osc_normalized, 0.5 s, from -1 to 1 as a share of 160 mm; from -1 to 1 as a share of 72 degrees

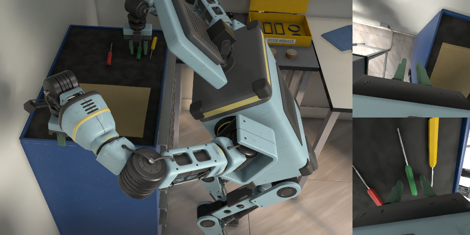R 449 -320 979, 1 0 -100, -100 -6 -1, 45. L 586 258 1086, 17 1 -99, 1 -100 -1, 26. Base. Camera 221 958 1961, 3 -68 -73, -100 -7 3

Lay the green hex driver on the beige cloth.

[0.000, 0.000, -0.033, 0.000, 0.000, 0.000, 0.18, 0.000, 0.000, 0.000, 0.000, 0.000, 0.000, 0.53, 0.000, 0.000, 0.000]
